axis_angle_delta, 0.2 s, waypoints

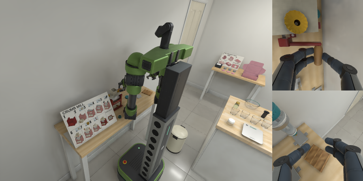R 371 -470 197, 49 -41 -77, -64 -77 -1, 36, tips 0 -27 145, 12 26 146, -12 26 146. L 492 -67 145, 48 4 -88, 87 -14 47, 14, tips 0 17 144, 12 -15 145, -12 -13 145. Base. Camera -431 884 981, 50 -68 -53, -76 -64 11

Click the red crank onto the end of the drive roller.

right position: 0.0 0.0 0.0; gripper: 3.6; thumb: 0.0 0.1 -0.1; index: 0.0 0.0 -0.1; middle: 0.0 0.0 0.0
left position: 0.0 0.2 0.0; rotation: 0.69 0.59 -0.43 0.2; gripper: 0.0; thumb: 0.0 -2.9 -1.5; index: 0.0 2.5 -1.3; middle: 0.0 2.2 -1.1
base: 0.0 0.0 0.0
